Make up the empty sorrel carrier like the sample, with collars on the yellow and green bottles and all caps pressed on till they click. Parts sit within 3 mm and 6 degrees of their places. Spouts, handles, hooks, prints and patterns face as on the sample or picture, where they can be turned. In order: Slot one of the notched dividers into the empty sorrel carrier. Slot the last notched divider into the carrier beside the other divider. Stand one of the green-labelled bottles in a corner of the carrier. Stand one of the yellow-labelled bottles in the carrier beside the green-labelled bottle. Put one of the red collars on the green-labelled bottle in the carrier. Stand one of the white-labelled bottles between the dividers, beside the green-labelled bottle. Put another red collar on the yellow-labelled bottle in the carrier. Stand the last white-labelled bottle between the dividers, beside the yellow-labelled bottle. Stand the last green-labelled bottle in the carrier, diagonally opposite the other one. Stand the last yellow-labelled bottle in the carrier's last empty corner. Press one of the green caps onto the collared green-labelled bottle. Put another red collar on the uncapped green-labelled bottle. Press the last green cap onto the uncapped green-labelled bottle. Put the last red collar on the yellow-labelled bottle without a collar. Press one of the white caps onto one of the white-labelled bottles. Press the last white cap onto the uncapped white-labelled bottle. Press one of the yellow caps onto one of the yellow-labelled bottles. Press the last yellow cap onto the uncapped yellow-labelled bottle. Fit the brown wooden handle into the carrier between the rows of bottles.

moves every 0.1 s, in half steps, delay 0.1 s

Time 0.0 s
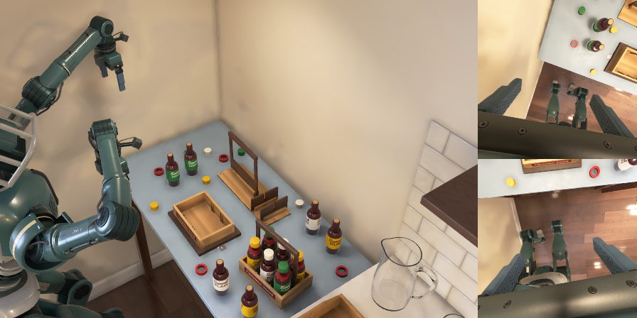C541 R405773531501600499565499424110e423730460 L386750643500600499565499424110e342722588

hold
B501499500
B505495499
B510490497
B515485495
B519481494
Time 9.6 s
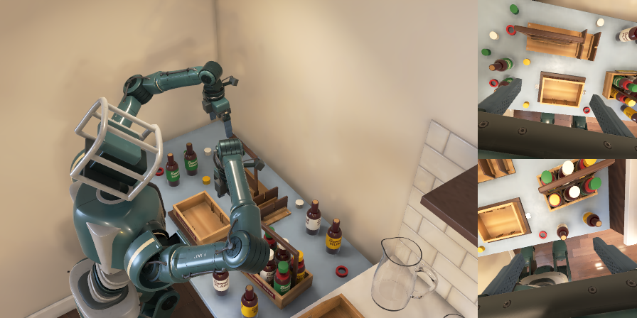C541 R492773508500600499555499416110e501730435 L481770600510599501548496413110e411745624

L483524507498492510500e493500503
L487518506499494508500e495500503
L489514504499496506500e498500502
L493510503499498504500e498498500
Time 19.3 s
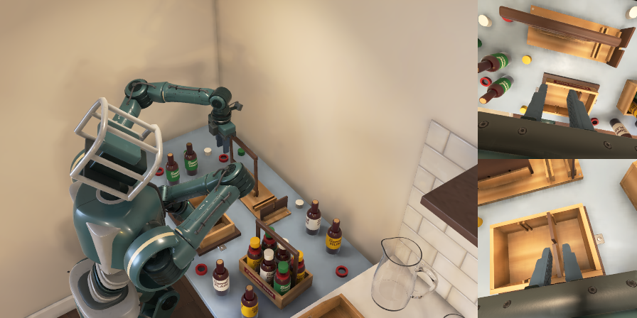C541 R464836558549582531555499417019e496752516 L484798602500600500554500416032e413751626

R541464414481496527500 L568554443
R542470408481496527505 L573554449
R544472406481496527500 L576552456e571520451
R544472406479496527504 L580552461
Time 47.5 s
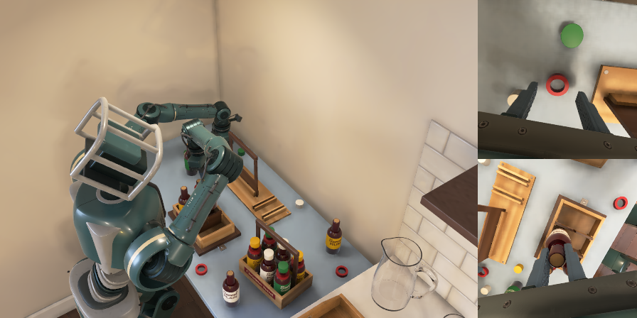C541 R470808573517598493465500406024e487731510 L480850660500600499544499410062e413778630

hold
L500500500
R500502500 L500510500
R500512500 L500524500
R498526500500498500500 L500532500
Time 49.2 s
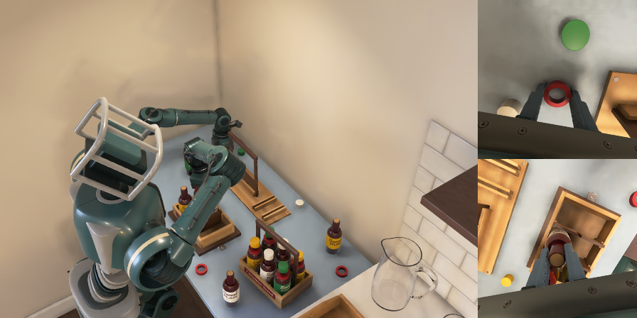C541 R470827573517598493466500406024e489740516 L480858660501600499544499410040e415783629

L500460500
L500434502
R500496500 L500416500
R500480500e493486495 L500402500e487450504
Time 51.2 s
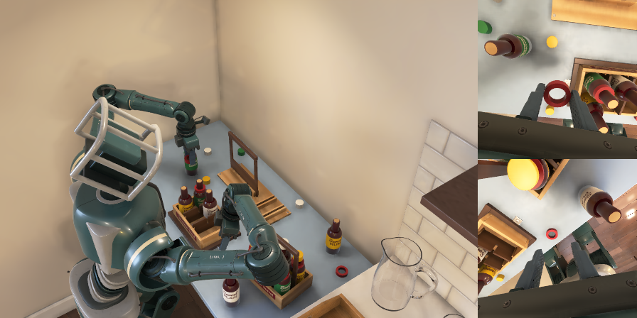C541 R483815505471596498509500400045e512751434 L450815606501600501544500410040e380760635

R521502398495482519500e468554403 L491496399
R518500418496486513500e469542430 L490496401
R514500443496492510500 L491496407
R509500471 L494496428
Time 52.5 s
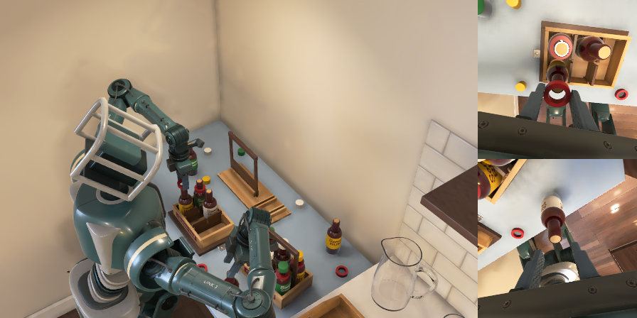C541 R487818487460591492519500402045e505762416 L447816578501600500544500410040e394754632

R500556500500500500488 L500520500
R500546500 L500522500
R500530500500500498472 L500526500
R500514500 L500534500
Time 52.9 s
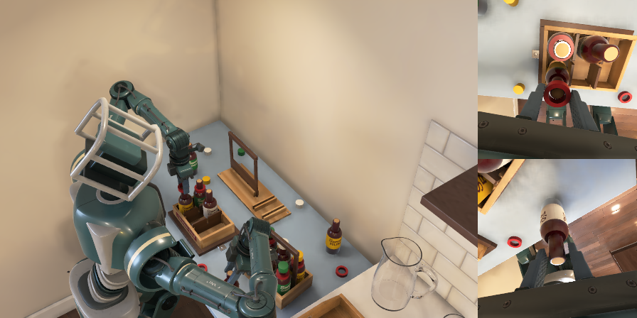C541 R487828487460591492520499402030e507765417 L447821578500600500544500410040e395756633

L500538500e508510501
L500534500
L500526500
L500518500
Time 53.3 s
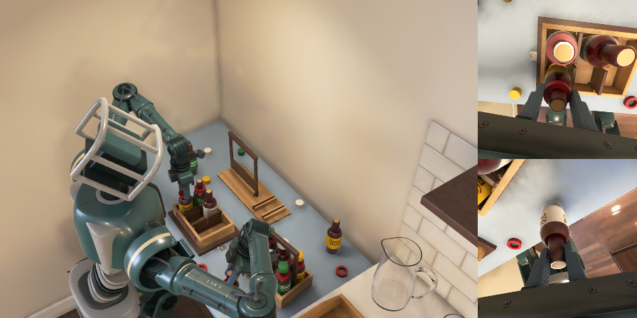C541 R487829487460591492520500402024e507766417 L447828578500600500544500410040e397759633

R500502500500500500490 L500510500
hold
hold
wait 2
R499484504500498500500 L500500500500500500513
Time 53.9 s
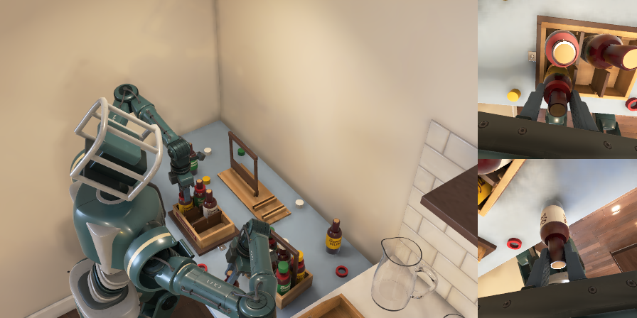C541 R487829487460591492520500402024e507766417 L447830578500600500544500410040e398760633

R494466509500494500500e504478513
R484454534500488500500
R474452558500484500500 L500498502
R467458578500480500500 L500484502
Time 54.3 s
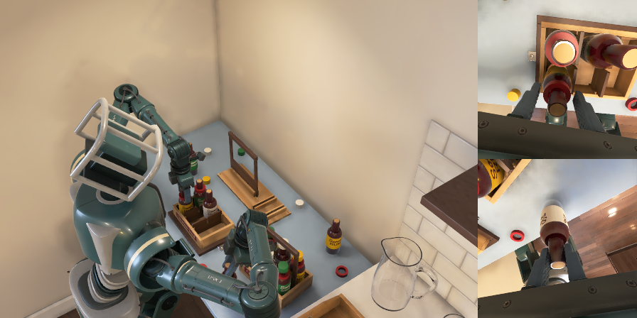C541 R484821494461591488527499404024e511758426 L447830578500600500544500410053e397760633

R463466587500478500500e533448615 L500466500
R460472591500478500500e524452622 L500446500
R460472591500478500500e514460622 L501436506
R461474589502478500500e504472618 L500446524500500498497
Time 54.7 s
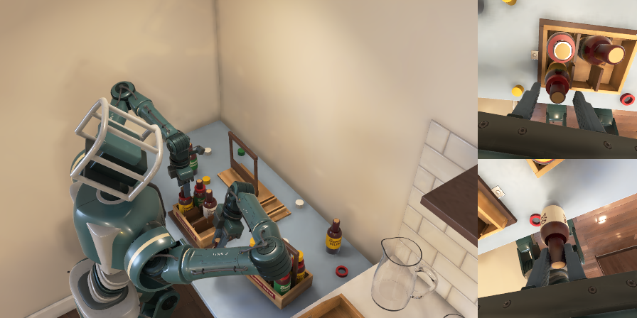C541 R477815510463591482541499409024e516750445 L447821579501600500544500410053e396757633

R463474589502478500500e495476615 L500464547503500496500
R462474591500478500500e487482613 L500482573503500494500
R460472591500478500500e477484612 L501492591503500492497
R460472591502478500500e470488606 L499500599503500492500
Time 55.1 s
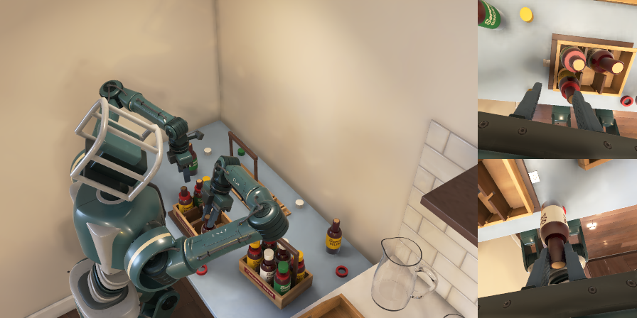C541 R469810530467591476556499417024e515745471 L447814591504600501543500410047e386756634

R463472589502478500500e465494602 L501502600505500493500
R463476589500478500500e457498600 L501504600505500493500
R463478589500478500500e449502597 L499504599503500494497
R463488585502480500500e449508589 L499504599503500494500
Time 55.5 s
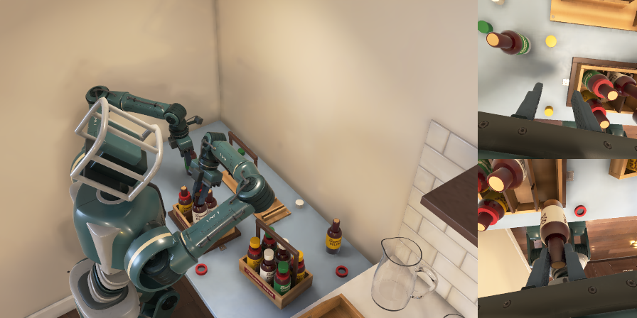C541 R460804552472591470571499429023e505744500 L448814615510599504543499410044e370763634

R467502574502482500500e453514575 L499504599505500493500
R480516549500488500500e467518553 L500504595505500493500
R489526527500492500500e483518530 L501504589503500492500
R498520510 L501502569503500494500
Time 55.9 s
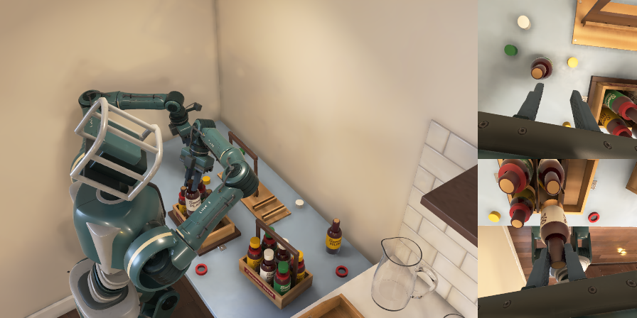C541 R455806563475591468577499436023e498746511 L448815634514599506543499410044e365766634

L500500547
L500498522
L501500506
hold
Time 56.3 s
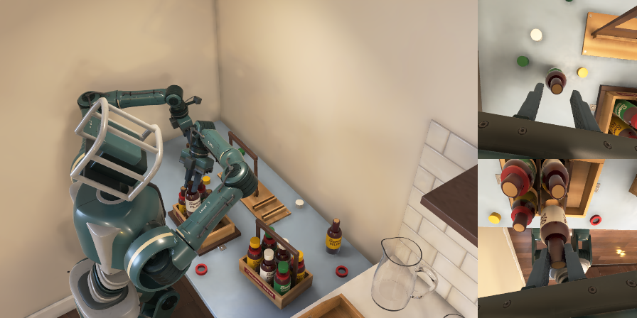C541 R455808564475591468578499437024e497748512 L448815642516598507543499410044e364767634

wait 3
R500508500 L500516500
R500520500 L502534500
R500534500 L500550500
R500542500 L500554498500500500489
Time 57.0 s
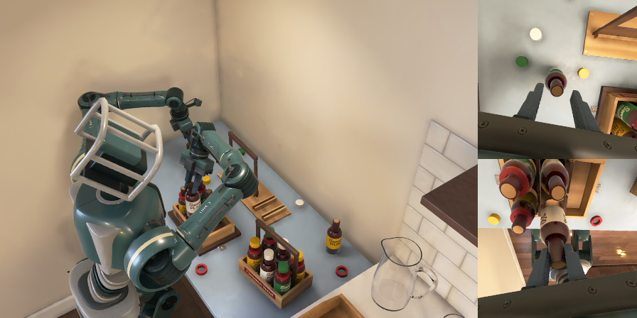C541 R455811564475592468578499437024e498750513 L448820642516598507543499410044e364769634

R500548500 L500544498
R500550500 L500528500500500500474
R500546500 L500512500
R500536500e499514508
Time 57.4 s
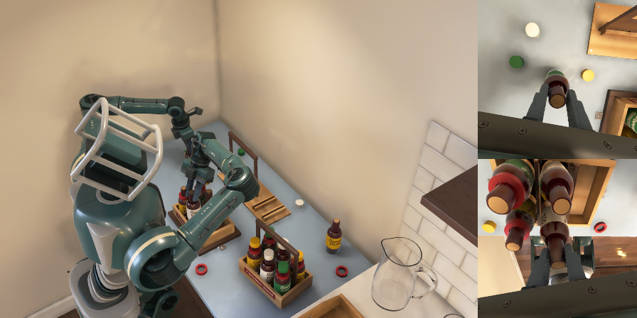C541 R455822563475591468578499437024e499756514 L448828642516598507543499410024e364770634

R500524500e500506502
R500516500e500506502
R500508500 L500502500500500500490
hold
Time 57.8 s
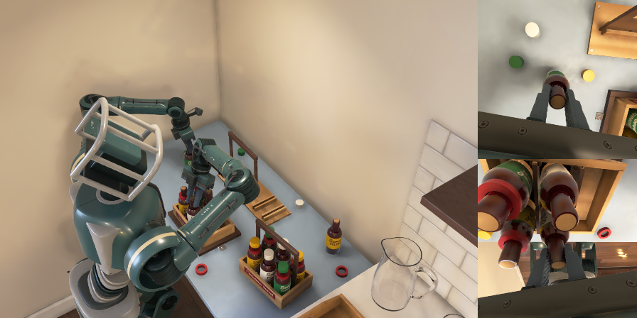C541 R455827563475591468578499437023e499757515 L448828642516598507543499410024e364770634

hold
R500500500500500500512 L500482500
L500458500
L502426500e500478498
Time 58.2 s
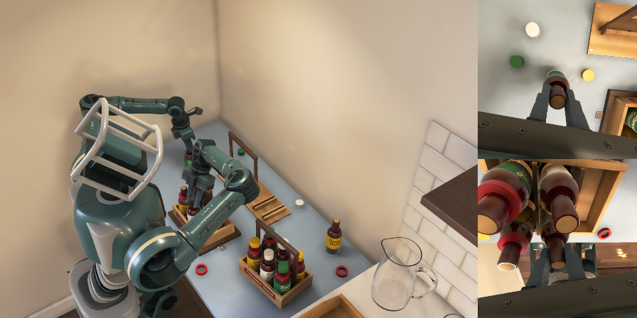C541 R455827563475591468578499437024e499757515 L448825642516599507543499410024e364770634

R500496500 L502404500e504474499
R500480500 L500394498500502498500e507470497
R502462498 L501396494
R507448497502502498500 L503404482
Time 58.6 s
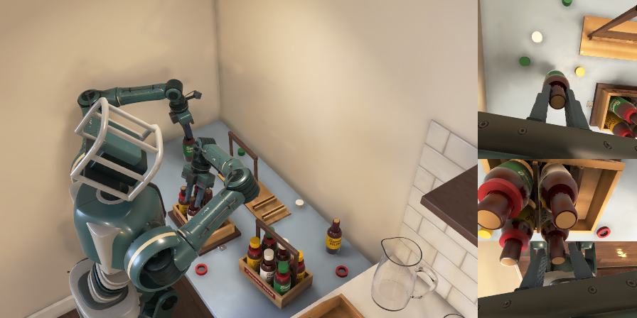C541 R455823563475591468578499437036e499755514 L448803642516598506542499409024e365764633

R519444497505504497500 L507416469502502500500
R548458490505506495500 L511432449
R578476485507508493503e531476450 L516448430
R599492480510510491500e536482441 L519464412
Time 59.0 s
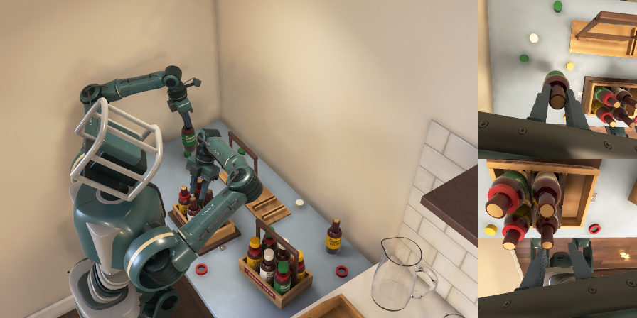C541 R462814562477593472576499435036e501751510 L450790633516598507542500409024e369759633

R607500479512510490500e537488437 L521476402500502500500
R609504480512510490500 L519482398
R609502480510512489500 L519484398e540462493
R609504478510512488500 L520484396498502500500e545458487
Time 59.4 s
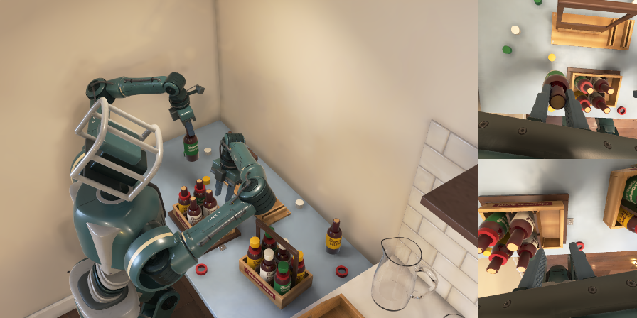C541 R485814558482597482570500429039e509748497 L454785612516598507541500409024e376753633

R607502478510510488503 L522486396e553458485
R607504478510510488500 L522486396e558456481
R609502480510512488500 L522484396e561454476
R609504480508512487500 L521484398500502500500e564454468
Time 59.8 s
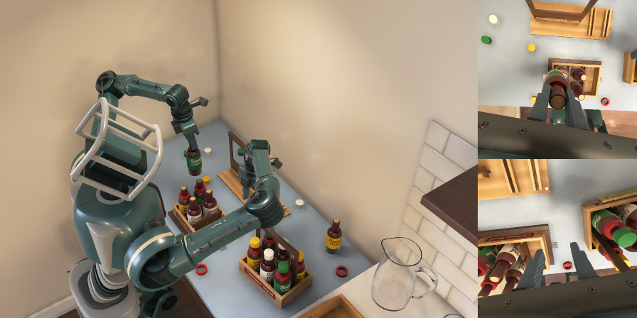C541 R511815552490599491563500422042e515749483 L458782587516598506540500408024e390741628

R609502480508510487500 L521484398e565454462
R609502478508510487500 L521486398e566454456
R609502478508510487503 L521492400500502500500e565458452
R609502478508512487500 L517508410e560470455
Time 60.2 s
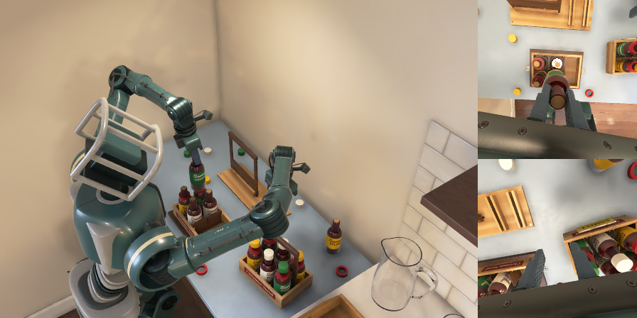C541 R535815547499600498557499418044e517751476 L462779565516599507539500408024e405731618

R609502478508512487500 L515528425e553482462
R607502479508510487500 L511552447e544498477
R607502479509510485500 L508570467498502500500e538510488
R607502479509512485500 L503584484e531520499
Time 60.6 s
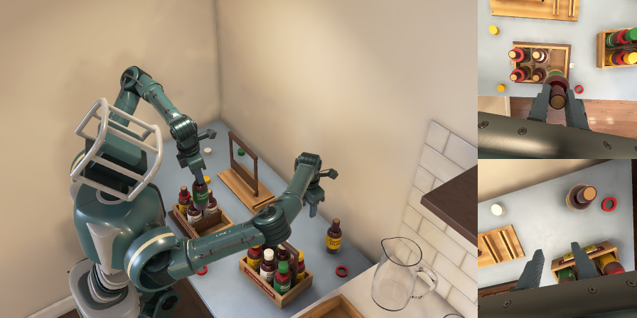C541 R556816543506600503550499414045e518754475 L465788553516599506538500408024e413729612

R601502480506510487500 L501588496500502500500
R580502483504508490500 L500574500
R555500489503504492500 L498550500
R527498496 L498524500
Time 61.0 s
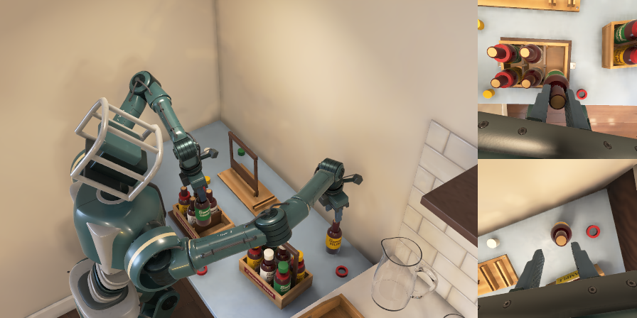C541 R575816539515599506544499410045e519758477 L465805551516599506537499407024e420734612

hold
R500500500
hold
R500502500 L500500500
R500516502 L500510500
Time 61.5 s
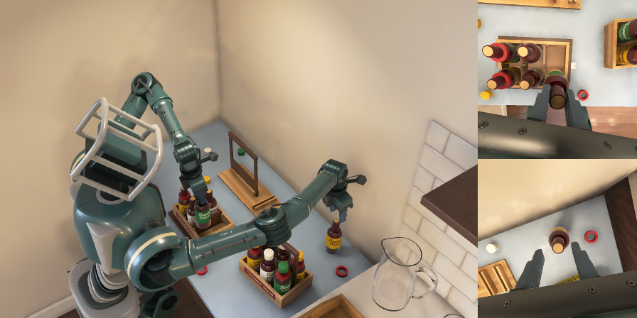C541 R577816538516598507544499410045e519759478 L465807551516599506537499407024e421736613

R498534502 L498522500500502500500
R498550500 L498532500
R500556498500502500488 L498542500
R500544500 L500548500
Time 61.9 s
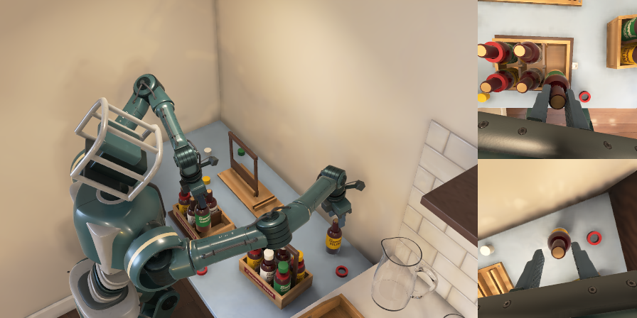C541 R577824538516599507544499410045e520762478 L465813551516598506537499407024e423738613

R500528500500500500475 L500550500e519516495
R500512500 L500544500e517512493
L500534500
L500524500
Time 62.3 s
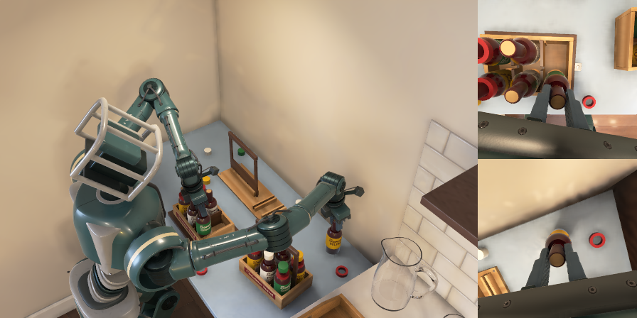C541 R577829538516598507544499410024e520765478 L465823551516598506537499407024e427741612

L500516500
R498504500500500500490 L500508498
hold
L500498500
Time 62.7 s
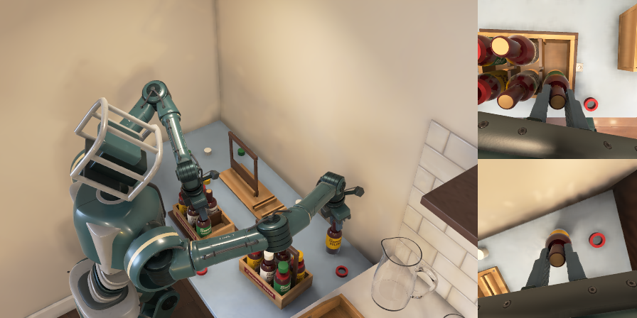C541 R577829538516598507544499410024e520765478 L465827551516599506537499407024e429743612

hold
R500502502 L500500500500500500512
R496486501
R488468502500498500500
R464454508500494498500
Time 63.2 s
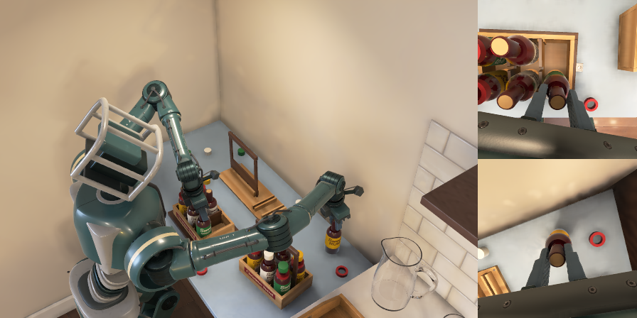C541 R576827539516598507544499410024e520763477 L465827551516599506537499407036e429744612

R435454513500490498500 L498496500
R414466518500488500500e493456466 L498480500
R405476521500488500500e492460474 L500460502
R401480522500488500500e493468481 L499448508
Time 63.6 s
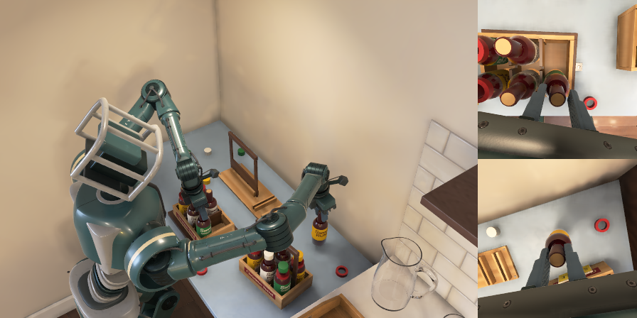C541 R562820542516598508550499414024e519757472 L465824551516599506537499407036e428743612

R401482522500488500500e492472487 L495446519500500500503
R399482522500486502500e491474494 L490460549500498502500
R399484522500486502500e490474500 L482480580499498504500
R399482523500488500500 L477494600499498504500
